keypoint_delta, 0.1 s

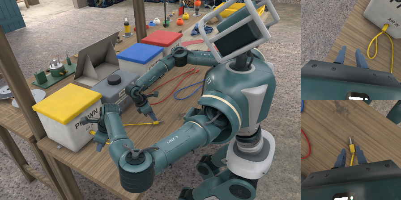R -35 764 908, 42 90 13, 28 0 -96, 30. L -255 686 647, -36 93 10, 25 -1 97, 30. Base. Camera 816, -4 58 81, 100 7 0

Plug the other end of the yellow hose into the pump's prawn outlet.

R498508498500501498498501497 L500500501500501499500500499 B500500500
